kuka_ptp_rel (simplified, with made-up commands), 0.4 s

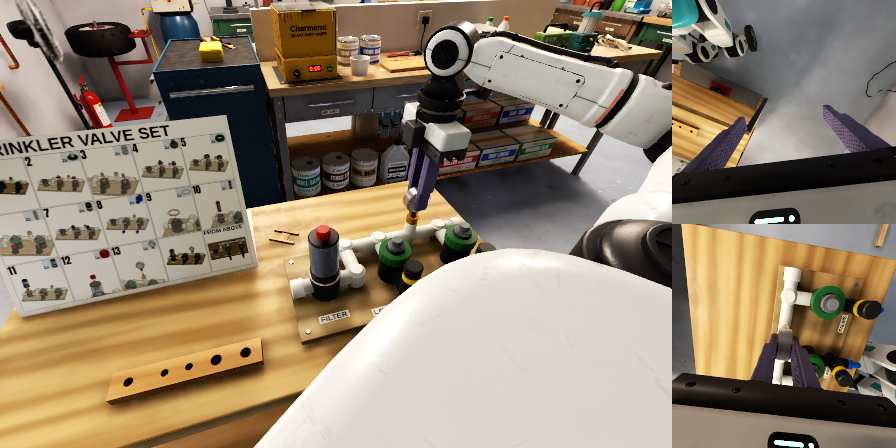R joints 90 102 -80 110 93 -99 -48, 305 -525 132, 1 0 -100, -83 55 -1, 21. L joints 2 123 19 95 126 -105 15, 345 440 339, 0 0 -100, 0 100 0, 128. Torso joints 373. Base. Head -50 42. Camera 123 -64 489, 48 -57 -67, -77 -64 0

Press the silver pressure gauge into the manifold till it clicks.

R: PTP_REL {A1 -0.16, A2 0.18, A3 -0.17, A4 0.07, A5 -0.09, A6 0.35, A7 -0.12}
R: GRIP(0.4)
L: PTP_REL {A1 0.14, A2 -0.09, A3 -0.05, A4 0.06, A5 -0.04, A6 -0.06, A7 0.01}
